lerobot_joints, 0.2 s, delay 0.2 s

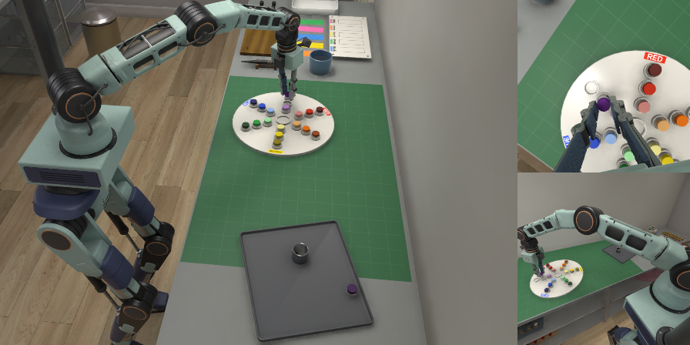R joints -39 70 14 43 -13 62 -6, 544 497 894, 6 9 -99, 81 -59 0, 24. Torso joints 402. Base. Camera 585 -940 1867, -7 72 -69, 99 10 0
{"j1.pos": -38.5, "j2.pos": 69.6, "j3.pos": 13.8, "j4.pos": 43.3, "j5.pos": -13.0, "j6.pos": 62.1, "j7.pos": -5.6, "grip.pos": 18, "t1.pos": 401.7, "forward.pos": 0.0, "left.pos": 0.0, "turn_left.pos": 0.0}

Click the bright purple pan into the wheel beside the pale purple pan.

{"j1.pos": -38.6, "j2.pos": 70.7, "j3.pos": 13.6, "j4.pos": 43.8, "j5.pos": -13.1, "j6.pos": 60.5, "j7.pos": -5.5, "grip.pos": 11, "t1.pos": 401.8, "forward.pos": 0.0, "left.pos": -0.1, "turn_left.pos": 0.0}
